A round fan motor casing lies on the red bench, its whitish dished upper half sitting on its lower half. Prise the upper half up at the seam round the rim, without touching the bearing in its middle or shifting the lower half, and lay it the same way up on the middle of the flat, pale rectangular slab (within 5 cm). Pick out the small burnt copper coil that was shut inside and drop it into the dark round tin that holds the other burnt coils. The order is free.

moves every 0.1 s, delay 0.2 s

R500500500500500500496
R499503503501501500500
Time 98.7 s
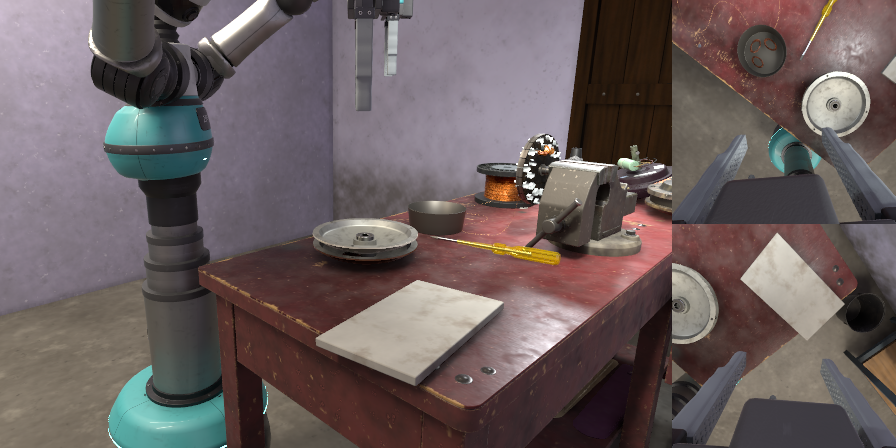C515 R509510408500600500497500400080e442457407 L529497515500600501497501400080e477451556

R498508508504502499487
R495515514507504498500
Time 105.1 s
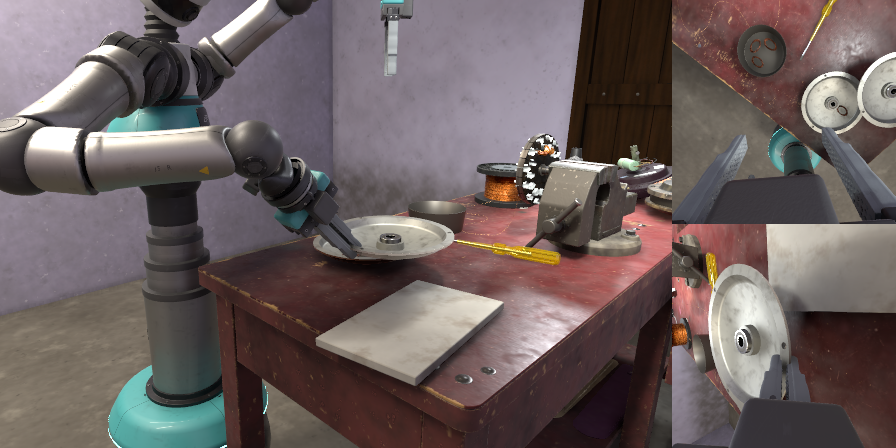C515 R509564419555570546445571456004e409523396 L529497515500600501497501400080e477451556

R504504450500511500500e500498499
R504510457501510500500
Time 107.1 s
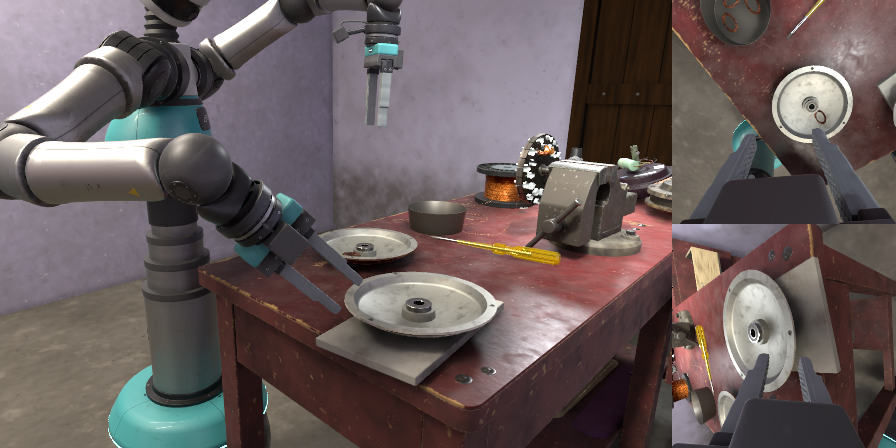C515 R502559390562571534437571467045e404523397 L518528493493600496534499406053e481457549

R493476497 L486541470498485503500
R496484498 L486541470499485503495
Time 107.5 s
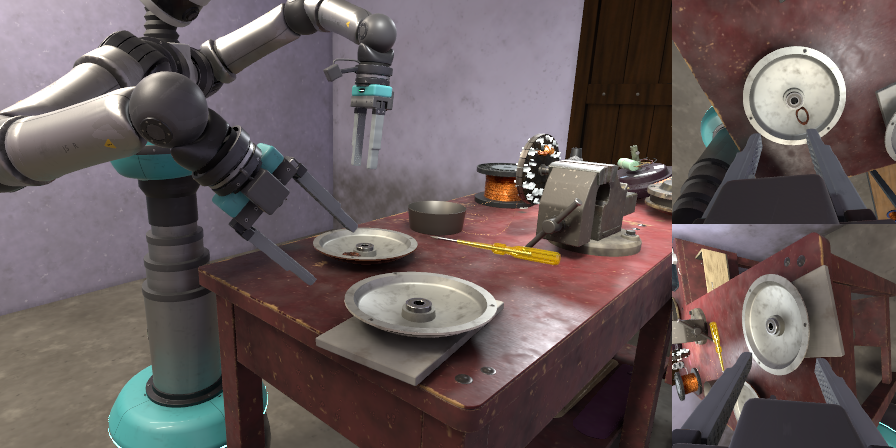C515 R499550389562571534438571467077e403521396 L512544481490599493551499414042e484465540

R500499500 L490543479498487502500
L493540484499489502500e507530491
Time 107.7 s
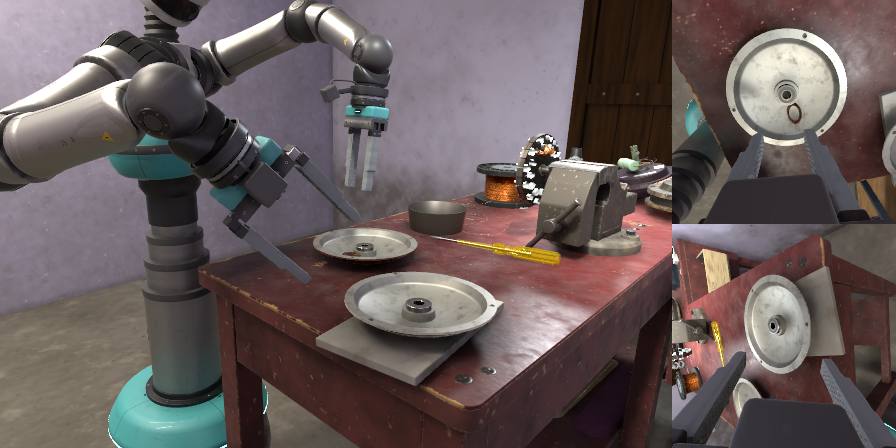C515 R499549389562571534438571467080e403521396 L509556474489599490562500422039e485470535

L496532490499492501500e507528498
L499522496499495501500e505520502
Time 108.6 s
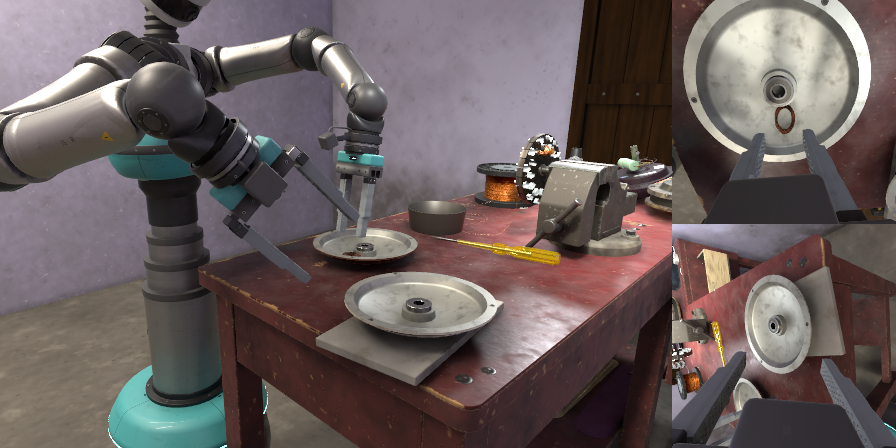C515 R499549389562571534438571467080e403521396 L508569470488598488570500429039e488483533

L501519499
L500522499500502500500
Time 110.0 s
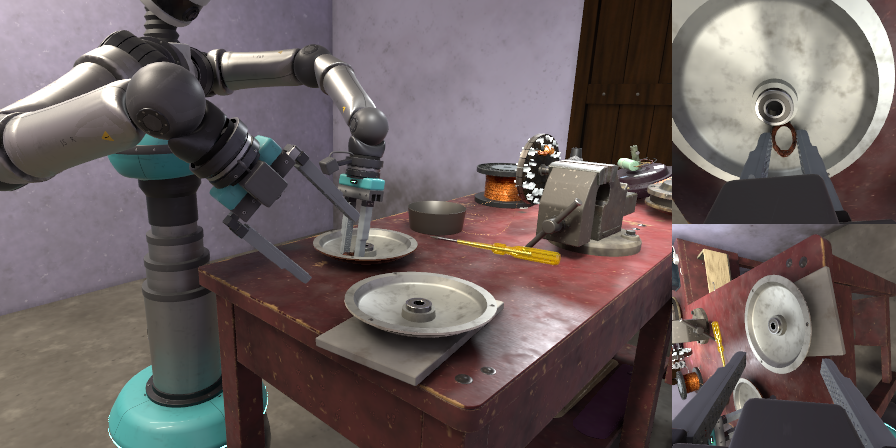C515 R499549389562571534438571467080e403521396 L508579470487598488568500427026e489491532

L501477500
L500472500
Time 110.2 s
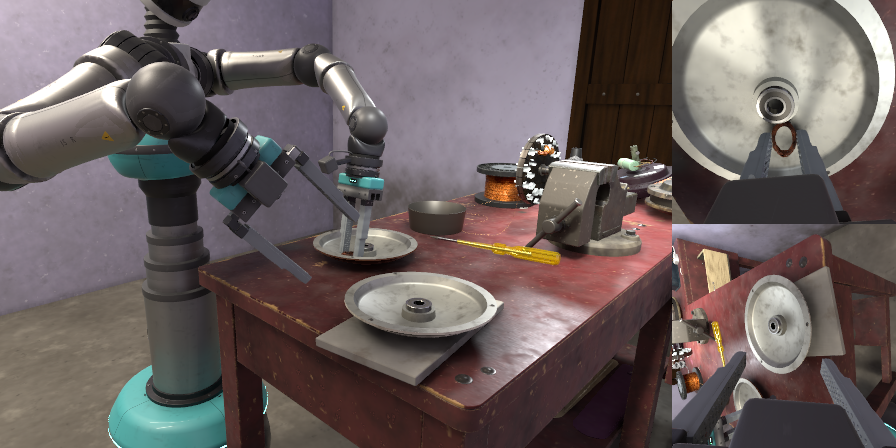C515 R499549389562571534438571467080e403521396 L508576470487598488568500427026e489489533

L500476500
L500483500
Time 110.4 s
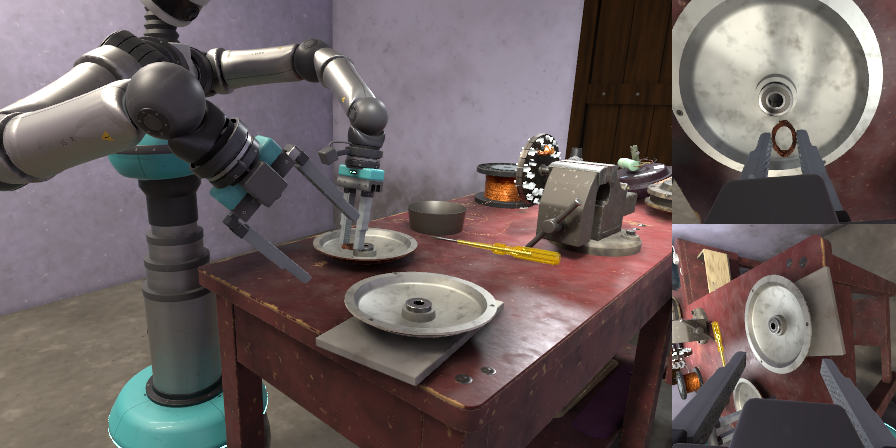C515 R499549389562571534438571467080e403521396 L508572470487598488568500427026e489486534

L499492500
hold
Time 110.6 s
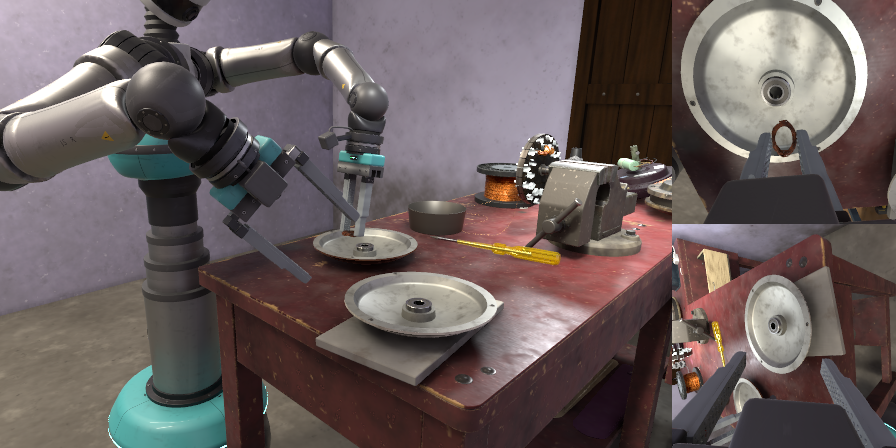C515 R499549389562571534438571467080e403521396 L508566470487598488568500427025e489483534

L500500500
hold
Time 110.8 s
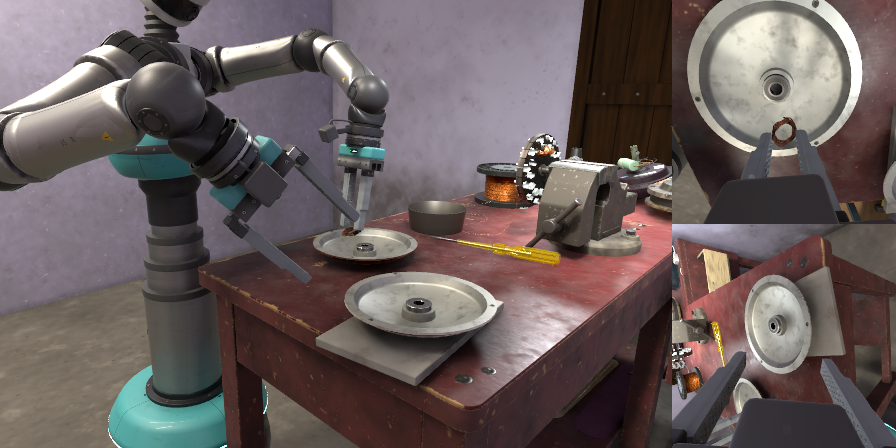C515 R499549389562571534438571467080e403521396 L508566470487598488568500427021e489483534

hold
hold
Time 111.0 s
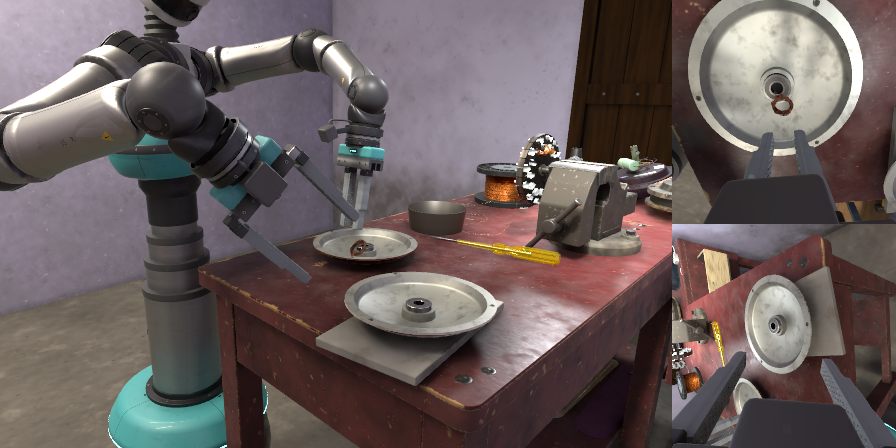C515 R499549389562571534438571467080e403521396 L508566470487598488568500427021e489483534

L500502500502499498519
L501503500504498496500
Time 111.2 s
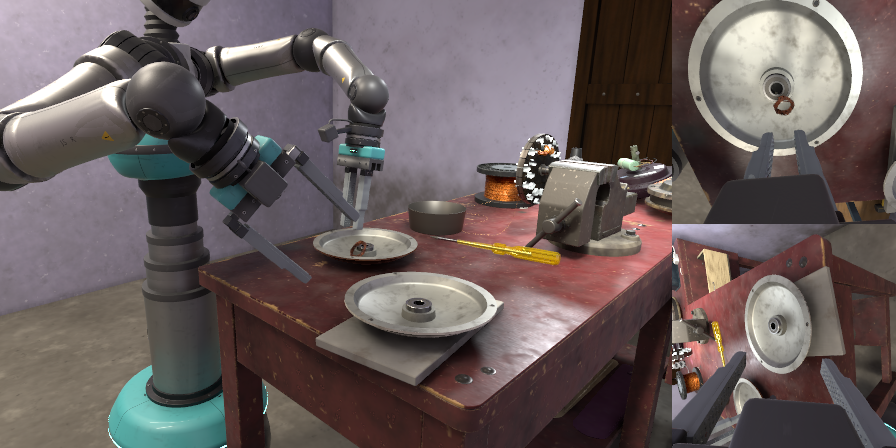C515 R499549389562571534438571467080e403521396 L508565470487598488568500427021e489483534

L501505500506497494500
L502507501508496492500e495498485
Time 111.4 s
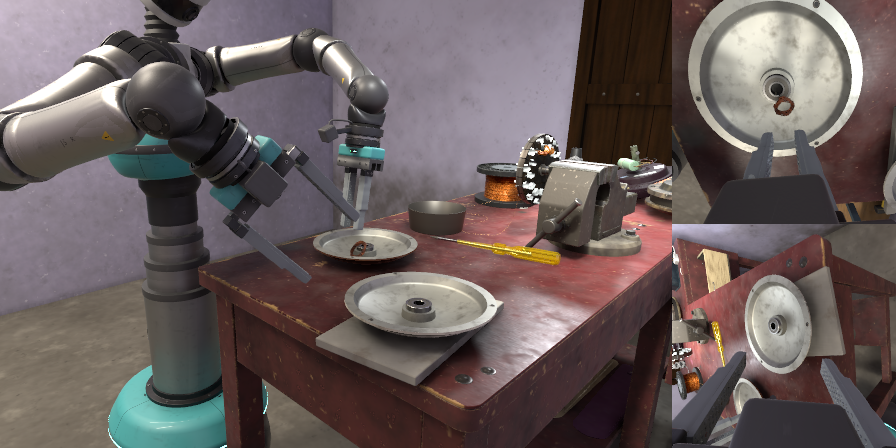C515 R499549389562571534438571467080e403521396 L508566470490599491569500428035e488482533

L503508501510495491500e494502483
L503509502511495490500e494505481
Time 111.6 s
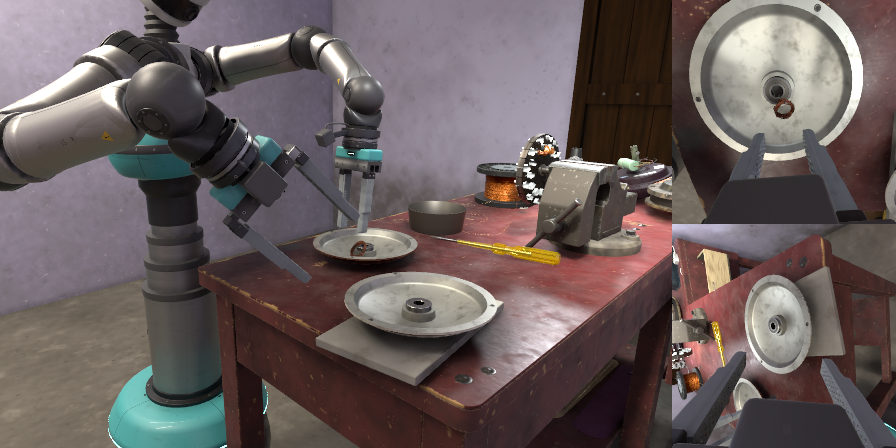C515 R499549389562571534438571467080e403521396 L508567470494600495571500429040e487482530

L503509501511495490500e493507480
L502510501511495490500e493512480
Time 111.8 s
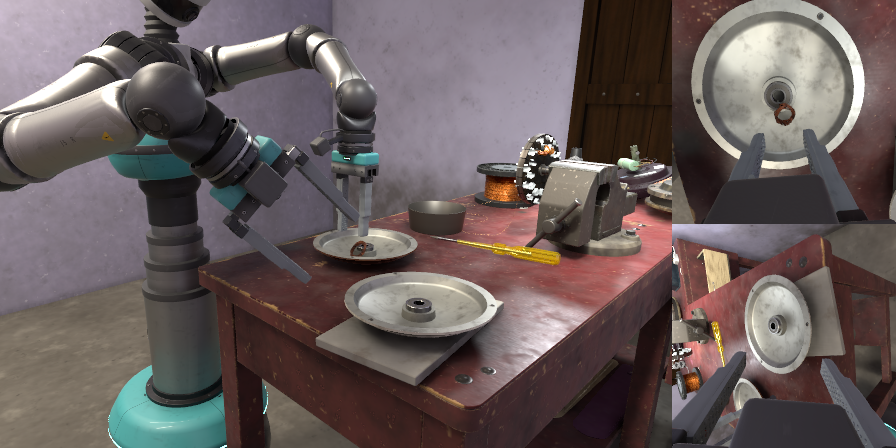C515 R499549389562571534438571467080e403521396 L509570470503600505574501433040e486483526

L503513502508496492500e496516486
L503517503505497495500e498517491
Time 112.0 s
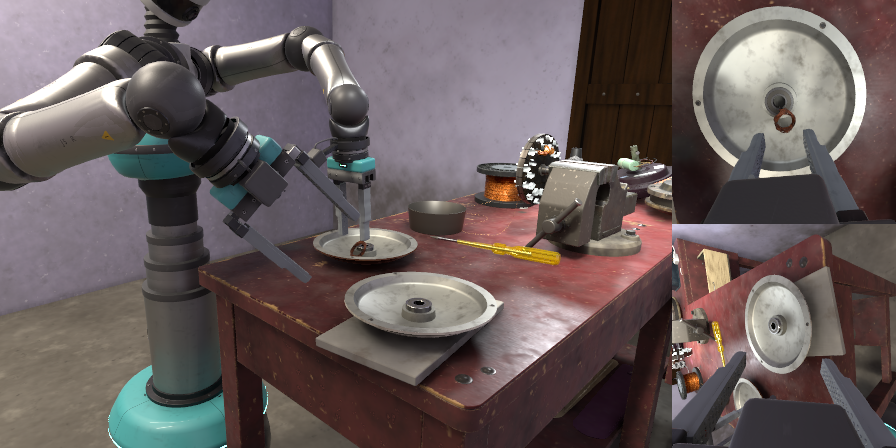C515 R499549389562571534438571467080e403521396 L510571470509599511576501435040e484485521

L503515504503498497500e500515497
L501511502e501512501
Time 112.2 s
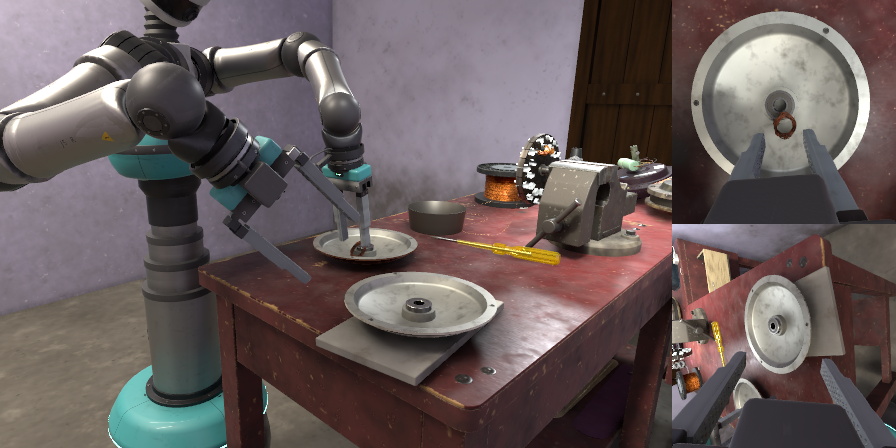C515 R499549388562571534438571467080e403521396 L510574471514598517578500437040e484489519

L501505501
hold
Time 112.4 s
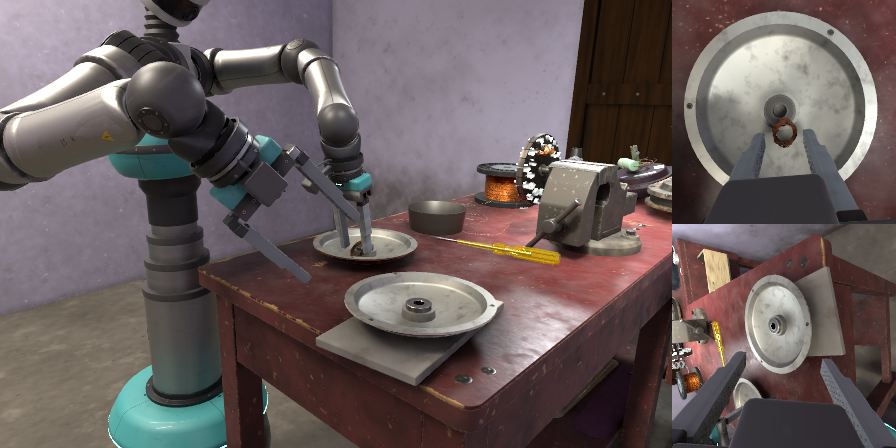C515 R499549389562571534438571467080e403521396 L511578472515597519578500438040e484492519

L500500500
L500500500500500500482
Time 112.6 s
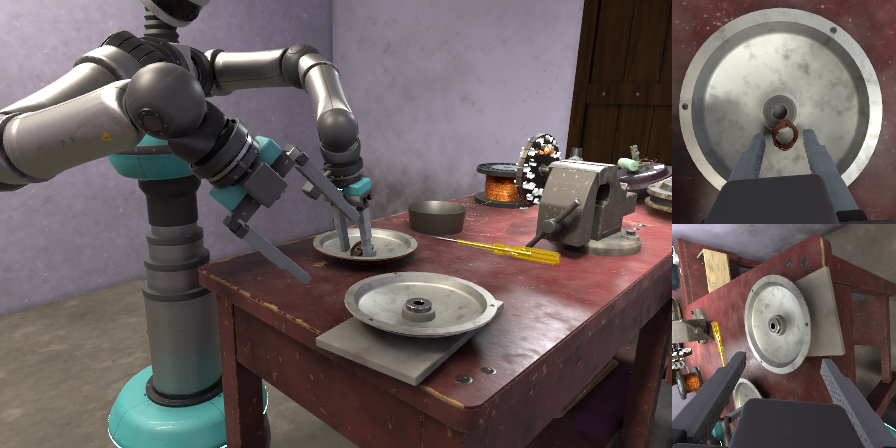C515 R499549388562571534438571467080e403521396 L511578472515597519578500438040e484492519

hold
hold
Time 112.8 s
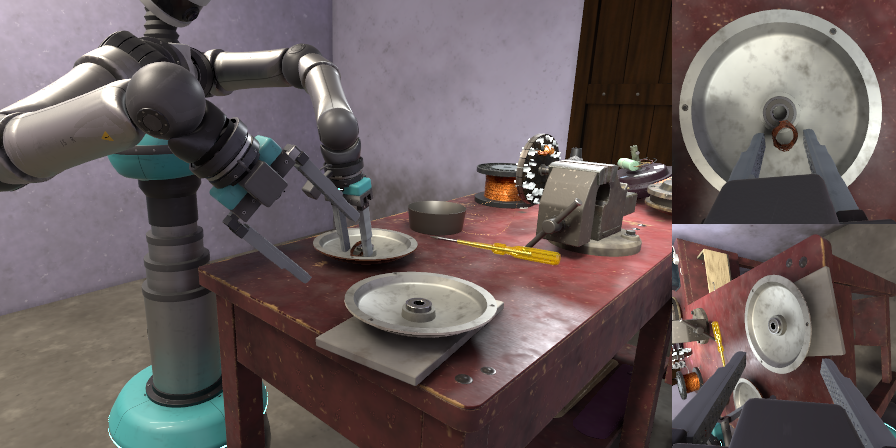C515 R499549389562571534438571467080e403521396 L511578472515597519578500438040e484492519

hold
L500499500
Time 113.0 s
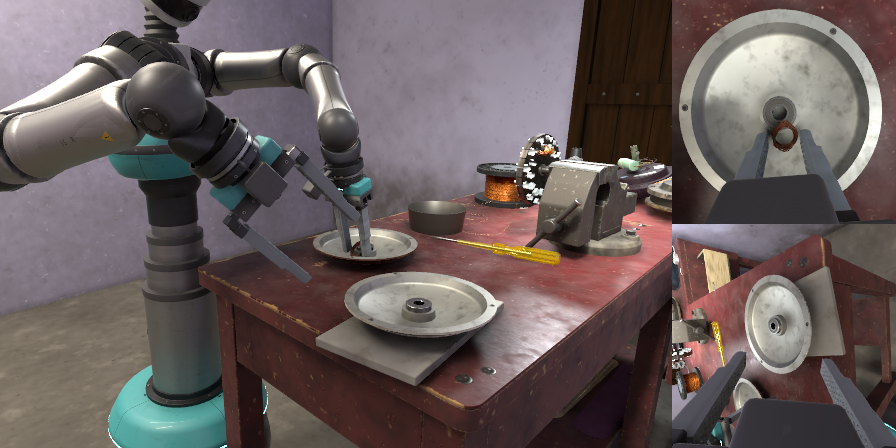C515 R499549389562571534438571467080e403521396 L511578472515597519578500438026e484492519

L500494500e502501503
L500487500500500500495e503499506
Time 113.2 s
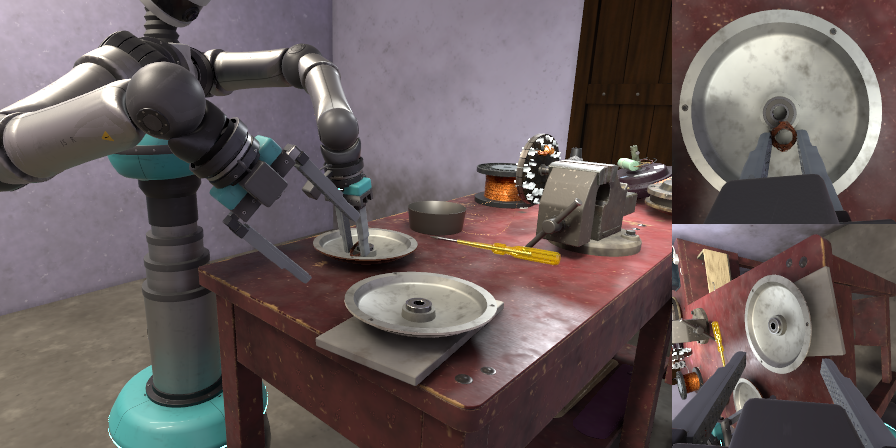C515 R499549389562571534438571467080e403521396 L511578472515597519578500438026e484492519

L500480500
L500475500
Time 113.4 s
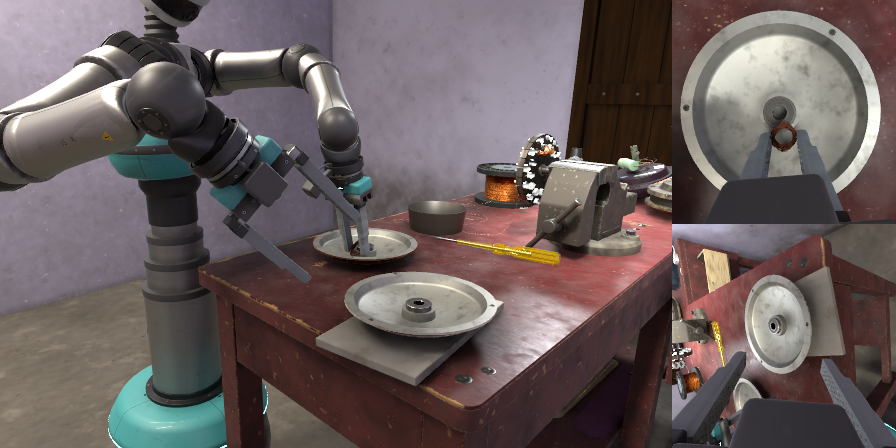C515 R499549389562571534438571467080e403521396 L511576472515597519578500438026e485492521

L499478500
L500485500
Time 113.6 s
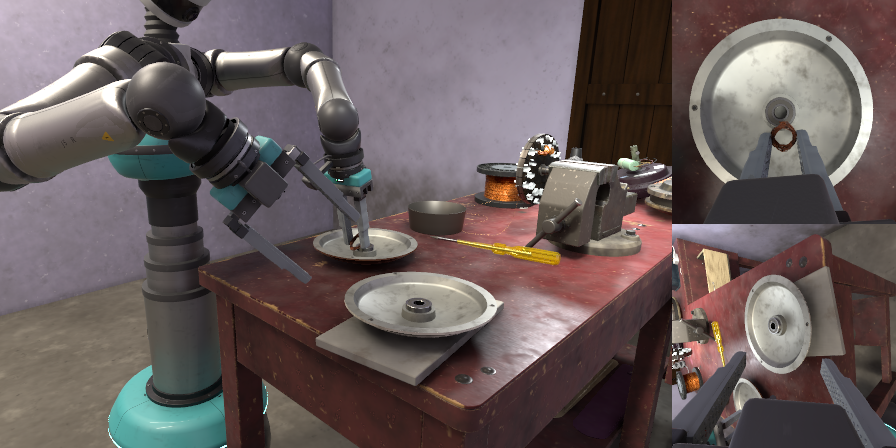C515 R499549388562571534438571467080e403521396 L511570472515597519578500438026e485489522

L500492500
hold
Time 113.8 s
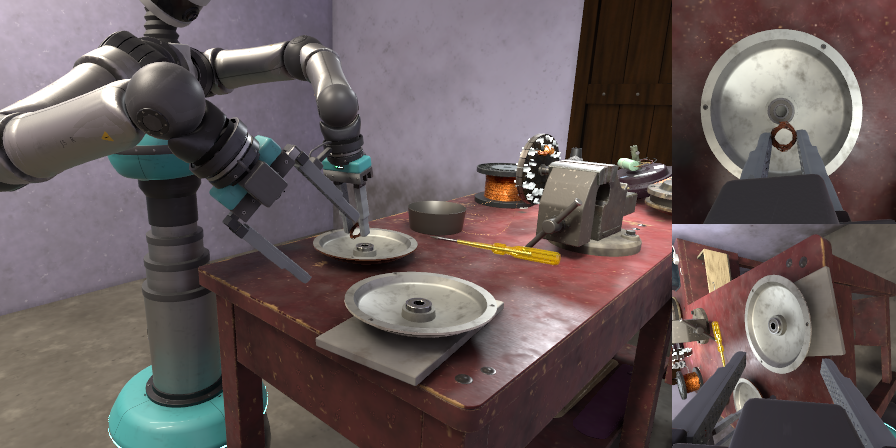C515 R499549389562571534438571467080e403521396 L511566472515597519578500438026e485487522

hold
hold
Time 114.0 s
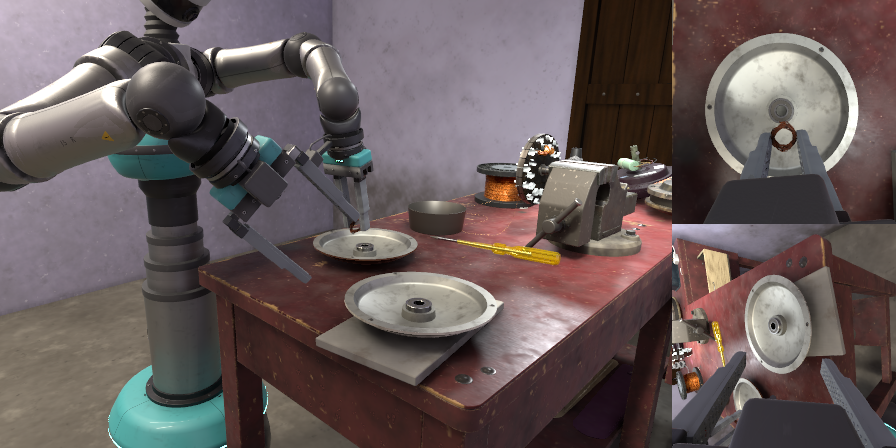C515 R499549389562571534438571467080e403521396 L511566472515597519579500438026e485486522

L506500507499501500500
L514499516498501499500
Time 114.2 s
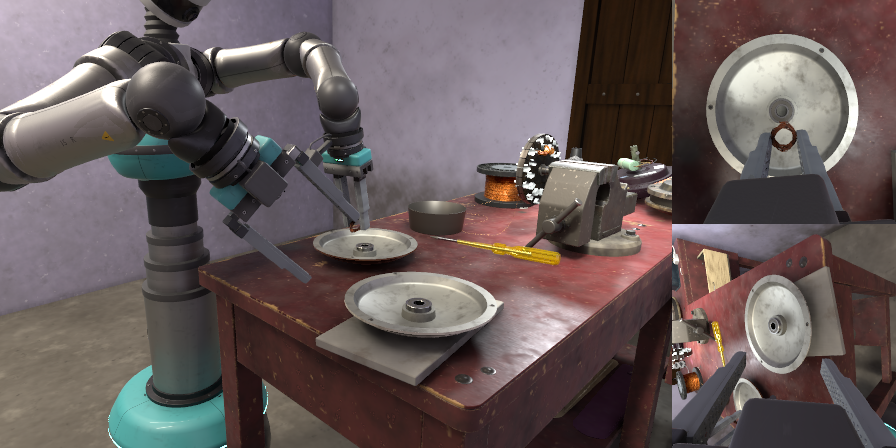C515 R499549389562571534438571467080e403521396 L511566472515597519579500438026e485486522

L523497526496501498500
L529496533495501497500
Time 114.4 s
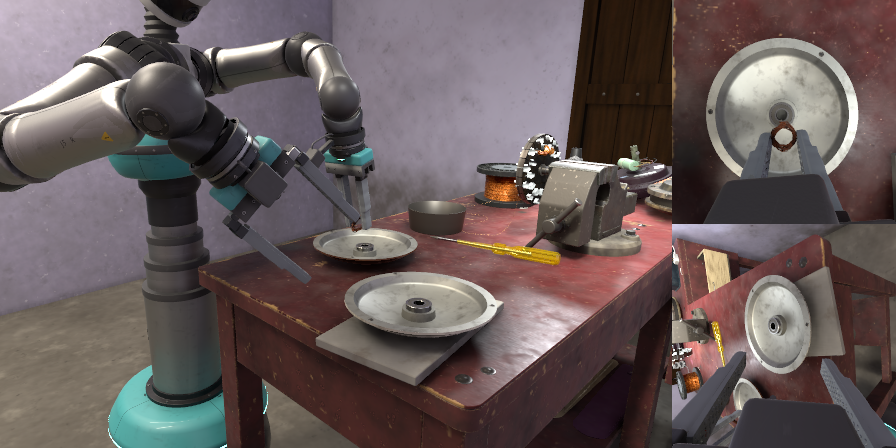C515 R499549389562571534438571467080e403521396 L515565477517597517578498437026e486485526

L533496539495501496500
L535496541495501496500
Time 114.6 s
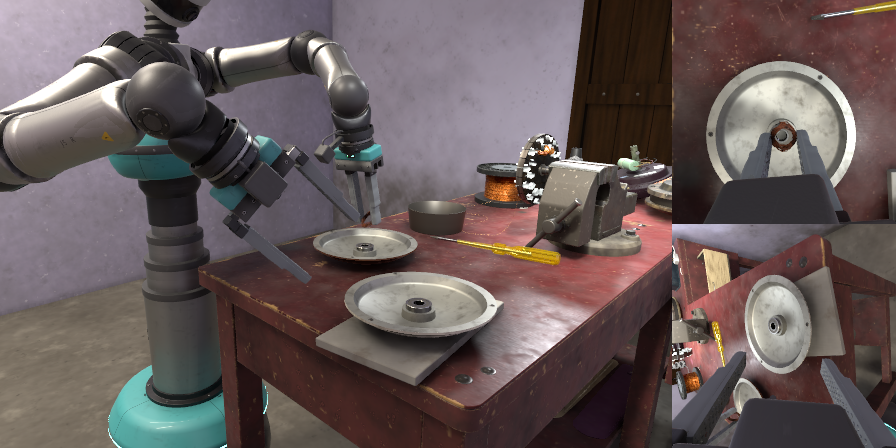C515 R499549389562571534438571467080e403521396 L522564485519597513577493437026e489484535

L535495541496502496500
L535495541496502496500
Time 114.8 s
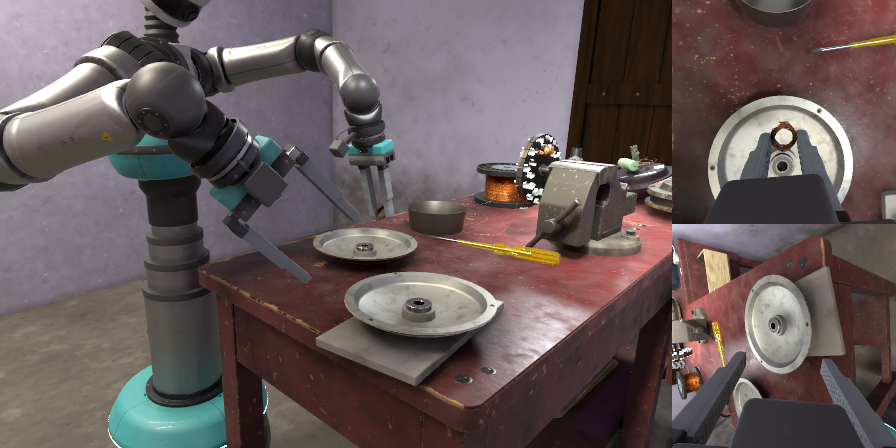C515 R499549389562571534438571467080e403521396 L529563494522597509576489436026e491482545

L535495541495501496500
L535496541495501496500
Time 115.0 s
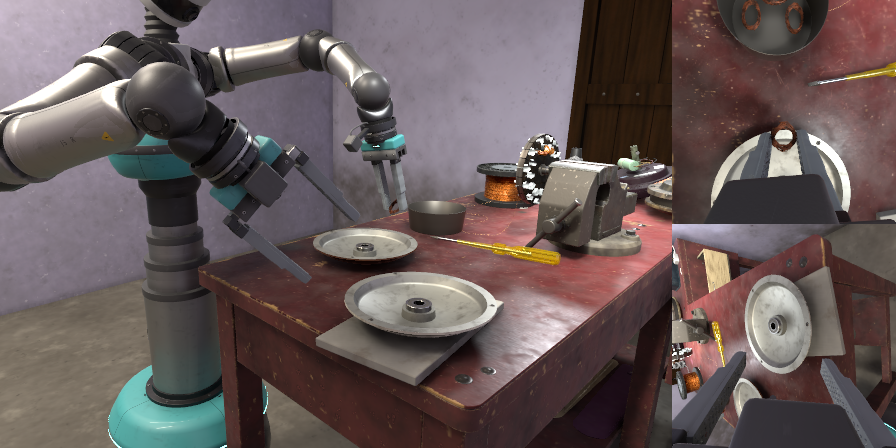C515 R499549389562571534438571467080e403521396 L535563501524597507575485436026e491482554

L535496541495501496500
L535497541495501496500
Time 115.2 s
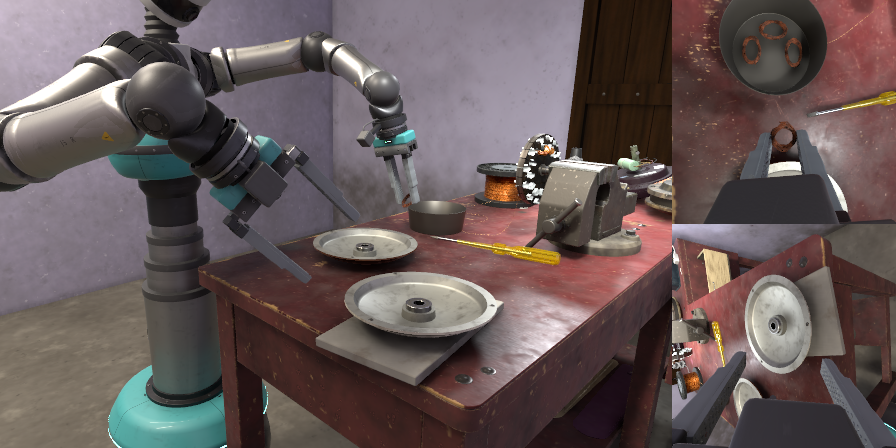C515 R499549389562571534438571467080e403521396 L543562510527596502574481436026e491483562

L533502538496502496500
L527508532496502496500
